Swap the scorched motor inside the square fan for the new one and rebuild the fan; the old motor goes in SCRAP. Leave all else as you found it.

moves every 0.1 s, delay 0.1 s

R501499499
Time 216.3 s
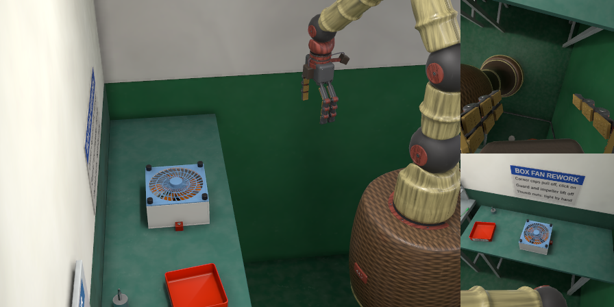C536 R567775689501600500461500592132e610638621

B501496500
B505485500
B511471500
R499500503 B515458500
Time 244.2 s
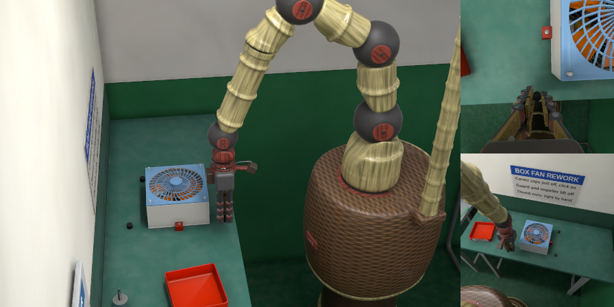C536 R496822618501600500488500599015e539657620

R502523500
R501512500
R501505500500500500511
hold
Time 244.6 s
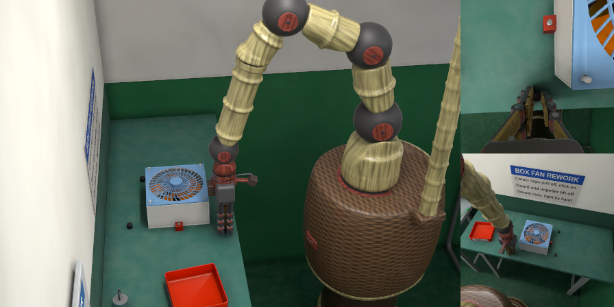C536 R497830618501600500488500599015e534662620

hold
hold
hold
hold
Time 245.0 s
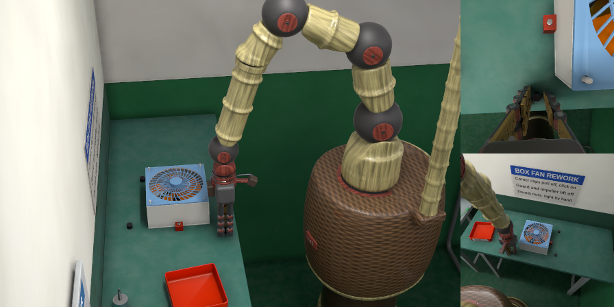C536 R497830618501600500488500599026e534662620

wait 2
R500497500
R500494500
R501486500
R502477500
R501466500
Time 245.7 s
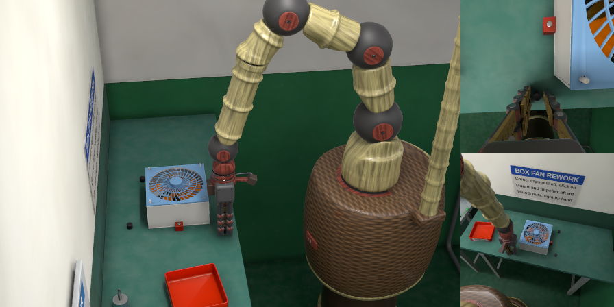C536 R497826618501600500488500599026e537659620

R501458500
R500453500
R500454500500500500524
R499460501
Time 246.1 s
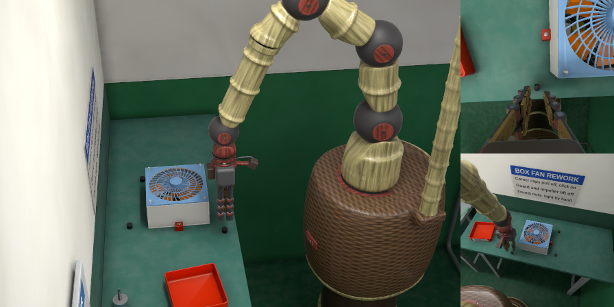C536 R497810618501600500488500599026e551648621

R497469503
R491480508
R483489513
R473495521
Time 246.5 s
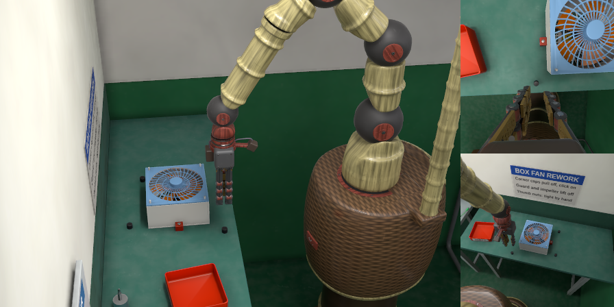C536 R494799620500600500488500599033e555645623

R465498529
R457499535
R454499537
R456498536
